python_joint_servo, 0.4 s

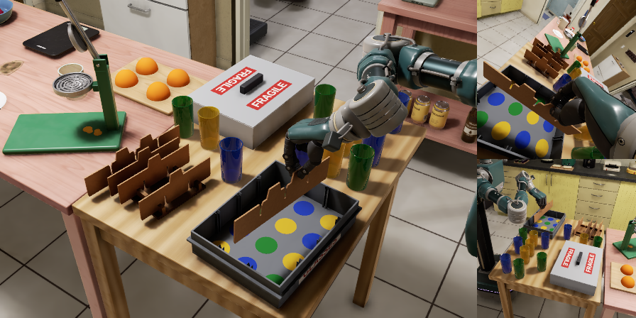R joints 76 28 -77 137 42 -116 102, 416 0 171, 11 4 -99, 98 -17 10, 0, tips 15 40 124, 23 53 125, 4 51 125, -10 40 62, -20 38 54. Torso joints 632. Camera 130 726 832, 39 -67 -63, -87 -50 0
arm.servo_j([1.321, 0.485, -1.338, 2.390, 0.735, -2.017, 1.788])
arm.gripper.move(0.000)
arm.move_thumb(0.015, 0.040, 0.124)
arm.move_index(0.023, 0.053, 0.125)
arm.move_middle(0.004, 0.051, 0.125)
arm.move_ring(-0.010, 0.040, 0.062)
arm.move_little(-0.020, 0.038, 0.054)
torso.move(0.632)

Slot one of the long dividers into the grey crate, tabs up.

arm.servo_j([1.334, 0.482, -1.398, 2.425, 0.744, -2.016, 1.860])
arm.move_thumb(0.019, 0.070, 0.108)
arm.move_index(0.021, 0.040, 0.118)
arm.move_middle(0.005, 0.037, 0.116)
